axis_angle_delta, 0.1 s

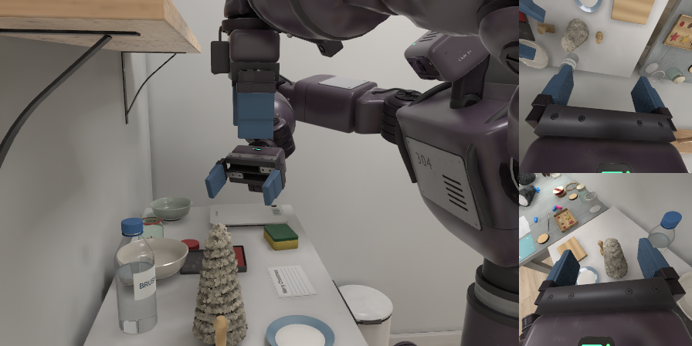R 574 12 237, 46 82 -34, 87 -49 -2, 94. L 571 181 373, 0 0 -100, 0 100 0, 94. Camera 618 701 441, -11 -96 -25, -99 11 1

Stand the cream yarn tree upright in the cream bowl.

right position: 0.3 0.4 -1.0; gripper: 8.6
left position: 0.0 0.0 0.0
